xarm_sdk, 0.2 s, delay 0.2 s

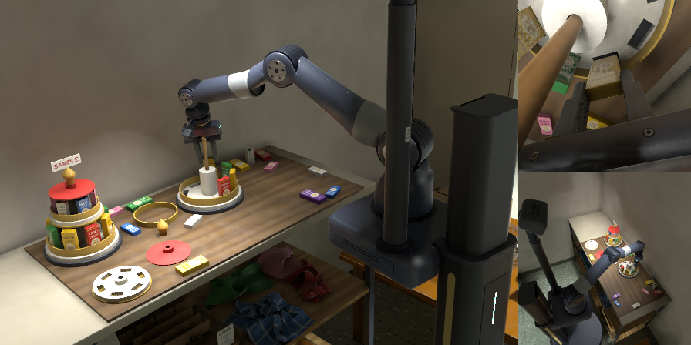R 668 215 115, 6 -15 -99, 62 78 -8, 35. Base. Camera -925 1080 890, 76 -50 -42, -57 -82 -6
arm.set_servo_cartesian([667.8, 215.0, 115.2, -175.4, 7.6, 142.2])
arm.set_gripper_position(271)
base.move(0.0, 0.0, 0.0)

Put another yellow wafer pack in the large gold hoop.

arm.set_servo_cartesian([667.5, 220.6, 106.7, -175.4, 7.7, 142.2])
arm.set_gripper_position(234)
base.move(0.0, -0.2, 0.0)
